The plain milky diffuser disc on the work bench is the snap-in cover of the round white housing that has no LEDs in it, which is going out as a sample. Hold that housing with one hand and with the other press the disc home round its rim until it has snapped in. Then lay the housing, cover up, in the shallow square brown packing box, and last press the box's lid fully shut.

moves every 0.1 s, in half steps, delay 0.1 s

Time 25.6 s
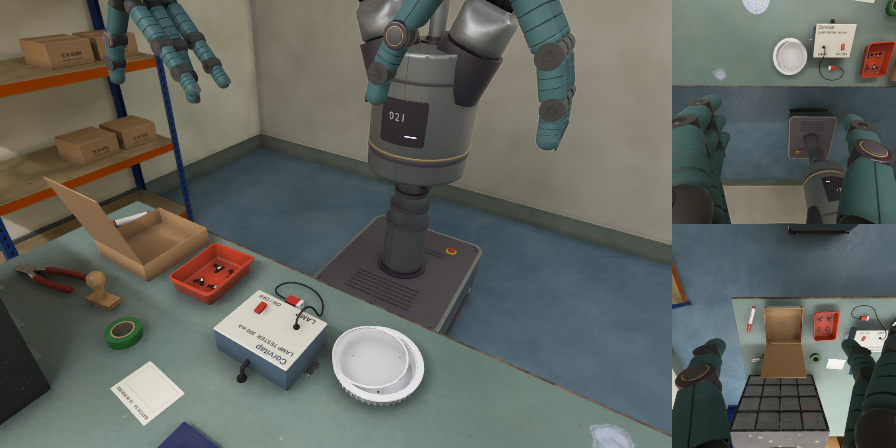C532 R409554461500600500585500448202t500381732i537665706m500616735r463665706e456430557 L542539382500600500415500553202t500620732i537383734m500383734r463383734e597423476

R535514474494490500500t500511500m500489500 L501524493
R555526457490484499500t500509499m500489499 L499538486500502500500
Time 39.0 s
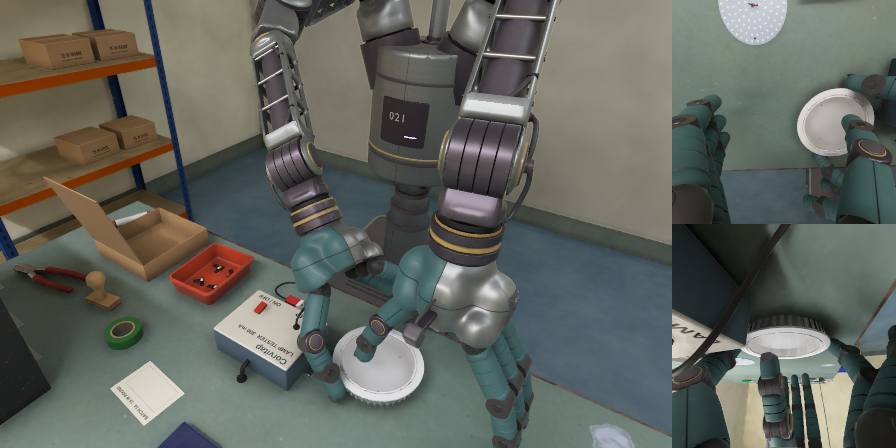C532 R522640363541577451578499563148t500411733i537664706m500587736r463669702e472524506 L541632341497599489420504560202t500619733i537383735m500383735r463383735e582494444

L506536484490498499500
L497546503490498494500
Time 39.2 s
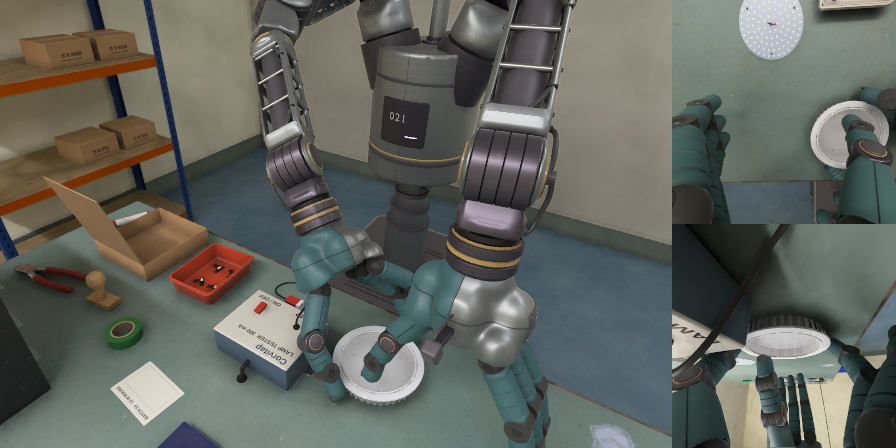C532 R521640363541577451578499563148t500411733i537664706m500587736r463669702e472524507 L543634335495599485420505559202t500619732i537383735m500383735r463383735e584498443

L499560507489496491500
L499562510489494488500t500497502
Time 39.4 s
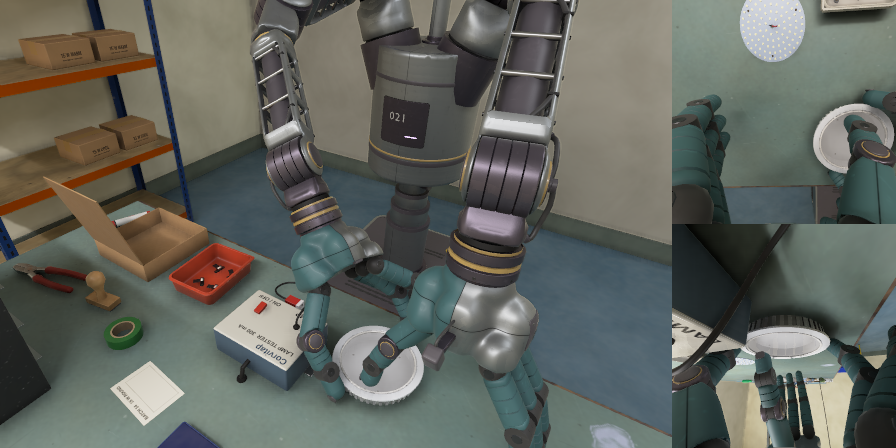C532 R521640364541577451578499563148t500410733i537664706m500587736r463669702e472524506 L543635334494598484420505560202t500622730i537383735m500383735r463383735e584500442

L498554512t500495502
R502496501 L495524512490496484500t500493503
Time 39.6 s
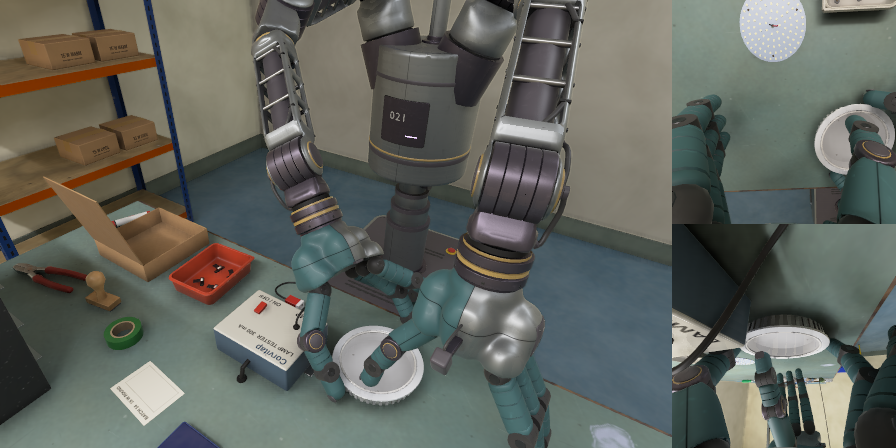C532 R522640364541577451578499563148t500410733i537664706m500587736r463669702e472524506 L543637333490598484420501560202t500624730i537383735m500383735r463383735e587502442

R500496503 L494496510493498486500t500492504
L497478510493498486500t500493504
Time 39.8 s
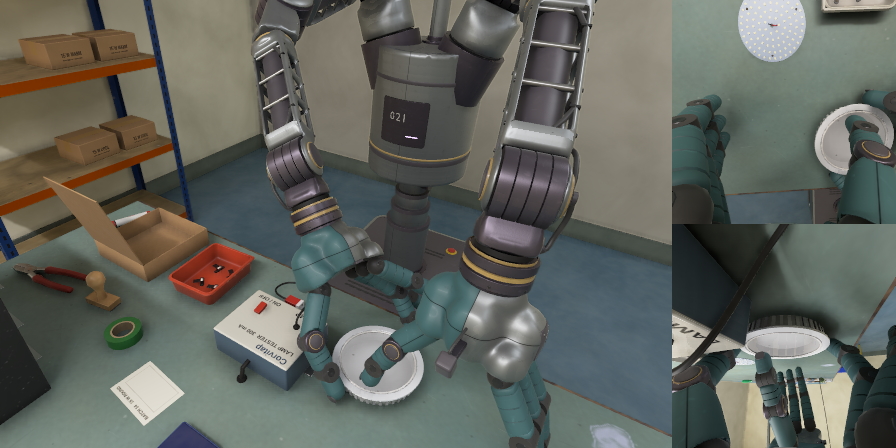C532 R522640364541577451578499563148t500410733i537664706m500587736r463669702e472524506 L543637334488598485420499560202t500623730i537383735m500383735r463383735e588502441

R502494504 L508468512t500494503
L534470531495498490500
